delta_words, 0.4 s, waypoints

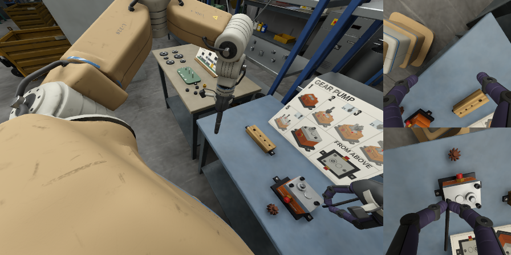R 400 427 50, 0 100 6, -20 -6 98, 0, tips 0 -7 145, 0 9 146. L 113 408 360, 2 100 -1, 27 0 96, 97, tips 0 57 146, 0 -56 146. Base. Head 46 51. Camera 599, 0 78 62, 100 0 0

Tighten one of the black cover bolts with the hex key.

R right 0 tipaway 0t500526484i500465477 L right 0 tipaway 0 close 1t500500500i500500500 B500499585
